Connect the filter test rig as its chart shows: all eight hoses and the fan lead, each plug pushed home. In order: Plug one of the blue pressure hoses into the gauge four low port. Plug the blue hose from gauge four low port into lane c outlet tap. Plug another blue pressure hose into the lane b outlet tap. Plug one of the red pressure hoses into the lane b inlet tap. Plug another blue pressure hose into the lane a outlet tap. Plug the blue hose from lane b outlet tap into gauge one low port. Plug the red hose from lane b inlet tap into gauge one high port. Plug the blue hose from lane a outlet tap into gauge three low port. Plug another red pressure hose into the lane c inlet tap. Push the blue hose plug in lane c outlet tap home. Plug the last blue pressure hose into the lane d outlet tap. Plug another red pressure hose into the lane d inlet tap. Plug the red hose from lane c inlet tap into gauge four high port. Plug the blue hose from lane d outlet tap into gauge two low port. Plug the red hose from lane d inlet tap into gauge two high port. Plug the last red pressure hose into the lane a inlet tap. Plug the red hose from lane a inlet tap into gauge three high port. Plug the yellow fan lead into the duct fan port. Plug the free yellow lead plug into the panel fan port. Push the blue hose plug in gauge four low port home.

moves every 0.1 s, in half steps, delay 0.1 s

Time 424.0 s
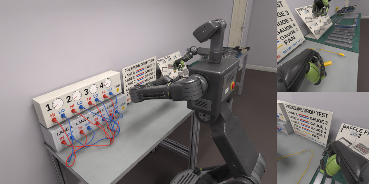C525 R576631635473586458415500553004t518533606i518561608m506543574r490540566l478539559e668594596 L559657570544589508520499402000t517461605i520445607m507455563r490457555l478458551e488613487

L429476465497442500500
L429478465496442498500
L427484467496442498500e488500476
L427488467494442500500
L429490465494440497500
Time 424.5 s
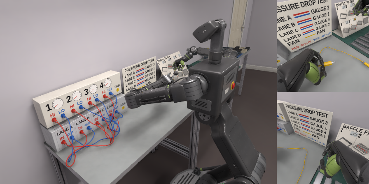C525 R576631635473586458415500553004t518533606i518561608m506543574r490540566l478539559e667594596 L539652561535590528568497426000t517461605i520445607m507455563r490457555l478458551e483614477

L432494465494440497500
L430500464494442497500e496504487
L430504464496442496500e492492488
L430510464497442494500e496502487
L430514464497442494500e499512484
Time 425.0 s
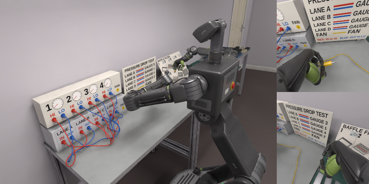C525 R576631635473586458415500553004t518533606i518561608m506543574r490540566l478539559e667594596 L519652553520589541596491473000t517461605i520445607m507455563r490457555l478458551e481615472

L430518464499442493500e502516484
L432522465499442493500e500520483
L432528465500444492500t501491495i500509495e503524480
L432530468502444493500t501492496i500508496e503522480
L427534472503446494500t501496498i500504498m500499499e505522482
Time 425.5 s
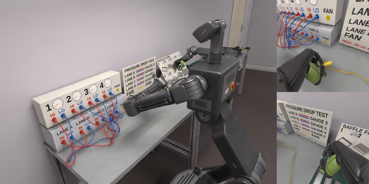C525 R576631635473586458415500553004t518533606i518561608m506543574r490540566l478539559e667594596 L500659544502588547595484526000t517461605i519445607m507455563r490457555l478458551e482621466

L427540478504448493500
L425544485507448493500i501505498
L425544494507450493500
L428544508506458495500t501494498i501506497
L433542519506468497500t501493497i501507496m500500501
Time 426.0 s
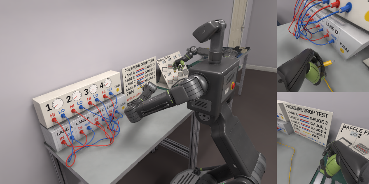C525 R576631635473586458415500553004t518533606i518561608m506543574r490540566l478539559e667594596 L479671542485586549572476565000t517461605i519444608m507454562r490457555l478458551e484627463

L453534523504480499500t502492496i502508495
L471520519501490499500t502491495i502509494
L487506512500496500500t502490495i502510494
Lt501491496i501509495
L500498497t501495498i501506497m500500499
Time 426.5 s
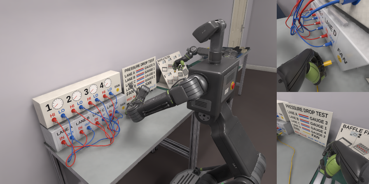C525 R576631636473586458415500553004t518533606i518561608m506543574r490540566l478539559e668594596 L471676546481586548565474572000t517461605i519445607m507454563r490457555l478458551e486629468

L500498497t501496499i501505498
hold
hold
Lt501495498
hold
L496498501
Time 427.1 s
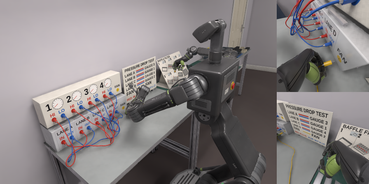C525 R576631636473586458415500553004t518533606i518561608m506543574r490540566l478539559e668594596 L471676546481586548565474572000t517461606i519444608m507454562r490457555l478458551e486629468

L490496504
L487496507
L488496508
L488496508
L490496507
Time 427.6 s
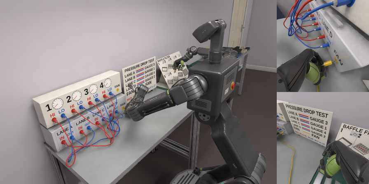C525 R576631636473586458415500553004t518533606i518561608m506543574r490540566l478539559e668594596 L467676549481586548565474572000t517461606i519444608m507454562r490457555l478458551e486628469

L494494503
L499490501
L500488503t501494497i501507496m500500501
L501488504t502492496i502508495
Lt502491496i502509495
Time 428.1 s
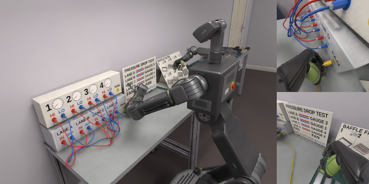C525 R576631635473586458415500553004t518533606i518561608m506543574r490540566l478539559e667594596 L467674550481586548565475572000t517461605i519444608m507454563r490457555l478458551e486628471

L499494501503500500500t502490495i502510494
Lt502489494i502512493
hold
hold
hold
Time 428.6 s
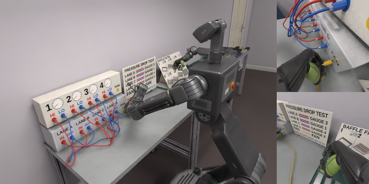C525 R576631635473586458415500553004t518533606i518561608m506543574r490540566l478539559e667594596 L467674550481585549565474572000t517460605i519444608m507454563r490457555l478458551e486628470

hold
hold
hold
hold
hold
